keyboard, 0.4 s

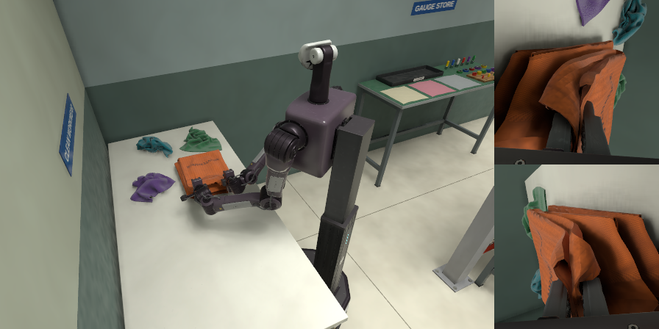R -151 1054 1302, -35 40 84, 15 91 -38, 10. L -307 1053 1238, -35 41 84, -16 -91 38, 8. Base. Camera 1921, -2 60 80, 100 3 0

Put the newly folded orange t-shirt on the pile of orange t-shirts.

R> r1 w1 i1 z10 L> r1 w1 i1 z25
